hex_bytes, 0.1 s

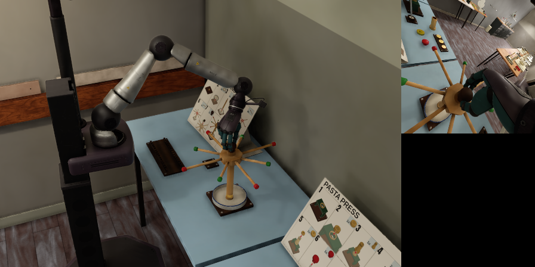R 119 1060 1519, 1 100 -1, -52 0 -85, 31, tips 14 23 124, 24 68 126, 6 69 125, -10 42 56, -22 42 51. Base. Camera 2115, 0 55 83, 100 0 0

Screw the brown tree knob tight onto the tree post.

8008008007FD802A9ED59800800800800800800800800800800800800800800800800800800
